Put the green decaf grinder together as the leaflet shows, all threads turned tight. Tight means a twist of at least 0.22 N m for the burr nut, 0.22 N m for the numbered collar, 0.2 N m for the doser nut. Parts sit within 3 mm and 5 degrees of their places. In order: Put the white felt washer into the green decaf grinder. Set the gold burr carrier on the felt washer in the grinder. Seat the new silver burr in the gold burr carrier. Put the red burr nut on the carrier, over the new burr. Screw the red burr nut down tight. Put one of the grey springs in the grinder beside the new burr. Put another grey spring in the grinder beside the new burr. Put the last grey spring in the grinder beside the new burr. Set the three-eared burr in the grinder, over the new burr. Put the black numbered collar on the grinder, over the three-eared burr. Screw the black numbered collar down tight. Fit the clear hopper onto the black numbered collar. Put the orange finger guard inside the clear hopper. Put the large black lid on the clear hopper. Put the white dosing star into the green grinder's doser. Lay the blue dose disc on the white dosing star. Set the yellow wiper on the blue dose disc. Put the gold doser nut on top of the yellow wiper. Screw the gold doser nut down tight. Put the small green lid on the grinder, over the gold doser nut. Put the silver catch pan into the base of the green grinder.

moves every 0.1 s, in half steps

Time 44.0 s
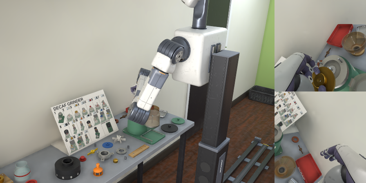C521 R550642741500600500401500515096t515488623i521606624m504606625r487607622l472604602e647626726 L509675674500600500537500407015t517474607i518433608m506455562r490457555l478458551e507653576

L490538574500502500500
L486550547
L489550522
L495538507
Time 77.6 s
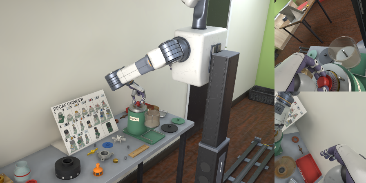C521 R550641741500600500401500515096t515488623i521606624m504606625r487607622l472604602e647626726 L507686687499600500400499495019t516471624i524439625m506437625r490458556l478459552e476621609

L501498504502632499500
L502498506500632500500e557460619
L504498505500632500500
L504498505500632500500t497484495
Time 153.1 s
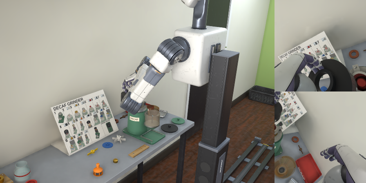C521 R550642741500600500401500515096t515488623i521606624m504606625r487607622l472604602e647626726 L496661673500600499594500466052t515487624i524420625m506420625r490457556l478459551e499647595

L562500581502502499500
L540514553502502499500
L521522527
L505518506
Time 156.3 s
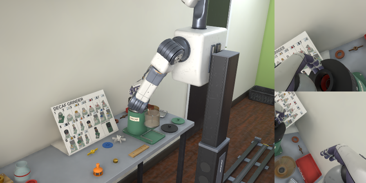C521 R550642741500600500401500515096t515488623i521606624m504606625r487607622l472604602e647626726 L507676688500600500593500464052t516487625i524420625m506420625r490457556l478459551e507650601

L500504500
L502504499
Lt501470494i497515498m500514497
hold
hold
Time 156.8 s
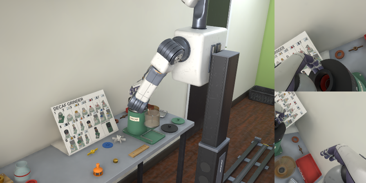C521 R550642741500600500401500515096t515488623i521606624m504606625r487607622l472604602e647626726 L507677688500600500593500464052t515487625i523420625m506420625r490457556l478459551e507650601

L500504500500548500500t501474495i499513498m501513497
L500504500500596500500t501478496i499511498m501511498e421474433
L499504498500626500500t501480497i499510499m501510498
L500504500500630500500t501481497m500509498
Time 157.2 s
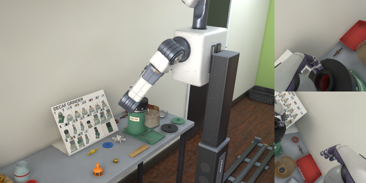C521 R550642741500600500401500515096t515488623i521606624m504606625r487607622l472604602e647626726 L507677688500600500565500424053t515488624i523420625m507420625r490457556l478459551e495646592

L500504500500632500500t501483498i499509499e398424446
L501502502502630499500t500484498m501508499
L500502500500620497500i499508499m501508499
L500502500500610497500t500484498
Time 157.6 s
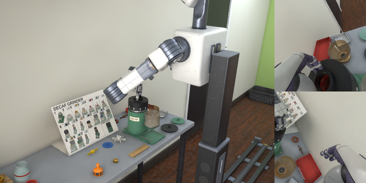C521 R550642741500600500401500515096t515488623i521606624m504606625r487607622l472604602e647626726 L507677688499600500487499401053t515488624i523420625m507420625r490457556l478459551e477631586

L500502500500604497500m500507499
L500502500502604499500t501485499
L501502502502604499500
L501502502500612500500
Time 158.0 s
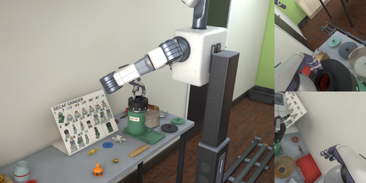C521 R550642741500600500401500515096t515488623i521606624m504606625r487607622l472604602e647626726 L507677688499600500427499432053t515488624i523420625m506420625r490457556l478459551e471621594

L501502502499622498500
L501502502499630498500t499485498
L503502500499632498500
L503502500500630500500
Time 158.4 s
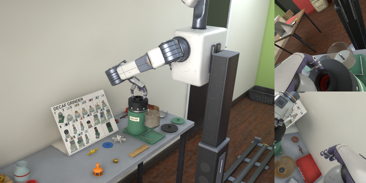C521 R550642741500600500401500515096t515488623i521606624m504606625r487607622l472604602e647626726 L507677688500600501402499519053t516488624i523420625m506420625r490457556l478459551e476617614

L503502500500630500500
L503502500500630500500e554464600
L503502500500630500500
L503502500498630501500
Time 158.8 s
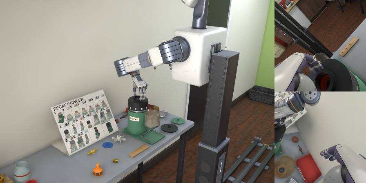C521 R550642741500600500401500515096t515488623i521606624m504606625r487607622l472604602e647626726 L507677688500600501441499581053t516488624i523420625m506420625r490457556l478459551e485610633

L503502500498622501500t499489499i499505500m501505499e535472554
L503502500498582501500t499496500i500502500m500502500
L503502500497538500500t500501500i500499500m500499500
Lt500503500i500497500m500497500
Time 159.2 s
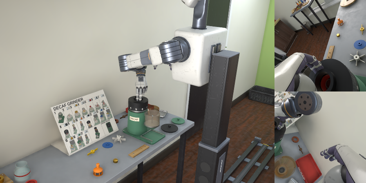C521 R550642741500600500401500515096t515488623i521606624m504606625r487607622l472604602e647626726 L507677687500600500495500600056t517490624i524418625m506419626r490457556l478459551e490606639

L501502502500502500500t499505500i500495500m500495500
Lt499507500i500493500m500492500r500502504l500501501
L500500500t499504500i500495500m500494500l500502505
Li500498500m500497500r500502507l500501504
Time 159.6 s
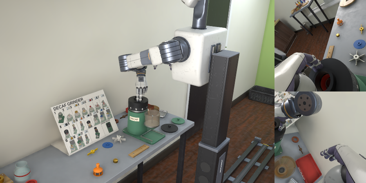C521 R550642741500600500401500515096t515488623i521606624m504606625r487607622l472604602e647626726 L507677688500600500495500600069t516496624i524412625m507412626r490459559l478460553e490606639

Ll501501506
Lr500500504
L500500500500492500500t500499500r500500502l501501504
L500498500500452500500r500500502l500500502
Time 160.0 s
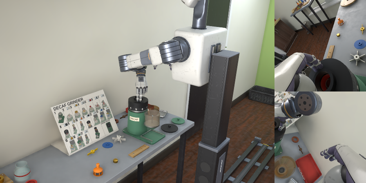C521 R550642741500600500401500515096t515488623i521606624m504606625r487607622l472604602e647626726 L507677688500600500491500600069t515495624i524412625m507412626r490459564l479461559e490607639

L500498500500408500500r500500502
L497498500500380500500e465526453
L498500501500374500500
L498498501500372500500
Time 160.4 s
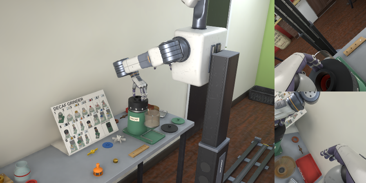C521 R550642741500600500401500515096t515488623i521606624m504606625r487607622l472604602e647626726 L507677688499600500423500564068t515495624i524412625m507412626r490459566l478461559e485611631

L500500500500372497500e447534402
L498498501502372499500
L497500500500372500500
L499500498500372500500
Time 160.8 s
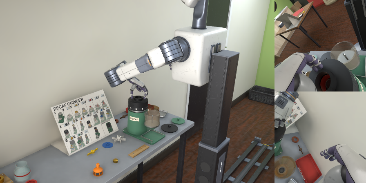C521 R550642741500600500401500515096t515488623i521606624m504606625r487607622l472604602e647626726 L507677688499600499400499495068t515495624i524412625m507412626r490459566l478461559e475618611

L499500498502372499500
L502498499503376500500e490532395
L504498499503382500500e527566409
L503500500503384500500e558590425
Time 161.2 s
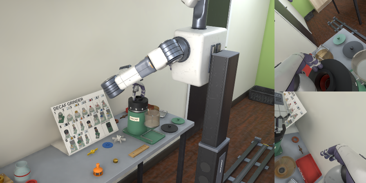C521 R550642741500600500401500515096t515488623i521606624m504606625r487607622l472604602e647626726 L507677688500600499444500417068t515495624i524412625m507412626r490459566l478461559e474625591

L502502499501384502500e572590445
L500500500501382502500
L501498502501376502500
L501500502501372502500
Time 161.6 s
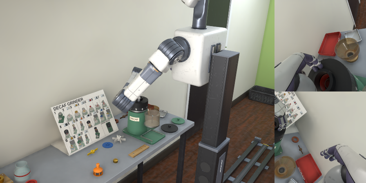C521 R550642741500600500401500515096t515488623i521606624m504606625r487607622l472604602e647626726 L507677687501600500521500402068t515495624i524412625m507412626r490459566l478461559e488641584

L501498502500370503500t500499500i500501500m500501500
L503498500500370503500t500495500i500505500m500505500e601550568
L503498500498372501500i500505500
L503498500498402504500t499495500i500505500m500505500
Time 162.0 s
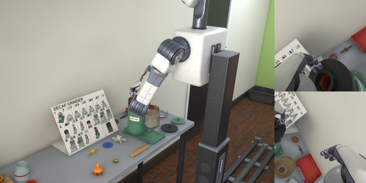C521 R550642741500600500401500515096t515488623i521606624m504606625r487607622l472604602e647626726 L507677687501600501588499452060t516491624i524416625m507416626r490459566l478461559e508652595

L503500500497448503500t499496500i500505500m500505500
Lt500496500i500505500m500505500
Lt500501500i500501500m500501500
Lt501495500i500501500m500502499
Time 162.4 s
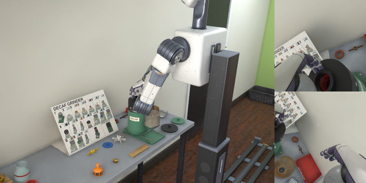C521 R550642741500600500401500515096t515488623i521606624m504606625r487607622l472604602e647626726 L507677687500600500593500464056t515490624i524419625m507418626r490459566l478461559e514653600

Lt500490500i499504500m500504499r500500497l501500498
L501500502500530500500t500486499i499506500m499506499e470494478
L500500503500576500500r500500497l501500497
L498500501500612500500t500487498i500508499m500508498r500500497
